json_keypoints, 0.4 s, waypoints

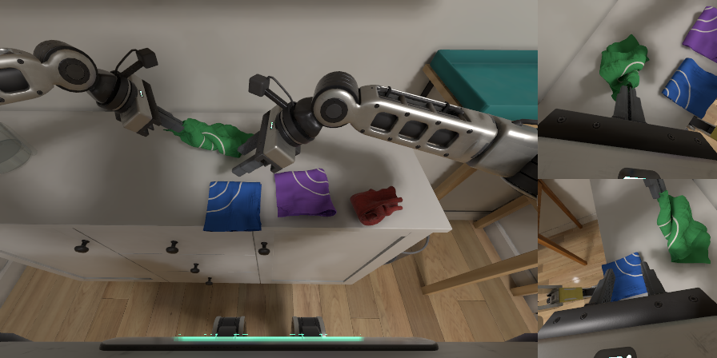R 402 53 949, 7 71 -70, 99 -11 -1, 46. L 514 214 940, 35 -42 -84, -90 -40 -18, 2. Base. Head 0 54. Camera 113 0 1285, 58 0 -81, 0 -100 0
{"right": {"points": [392.8, -31.5, 1033.5, 369.0, 56.8, 949.1, 434.5, 49.5, 948.7]}, "left": {"points": [471.6, 263.6, 1041.0, 504.1, 209.2, 938.4, 523.9, 218.0, 942.4]}, "base": [0.0, 0.0, 0.000], "head": [0.000, 0.948]}

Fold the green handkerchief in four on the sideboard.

{"right": {"points": [391.6, -30.7, 1034.0, 368.6, 56.9, 948.5, 434.8, 49.5, 949.0]}, "left": {"points": [459.2, 273.9, 1102.9, 493.9, 236.4, 993.8, 512.8, 240.6, 1000.3]}, "head": [0.011, 0.937]}
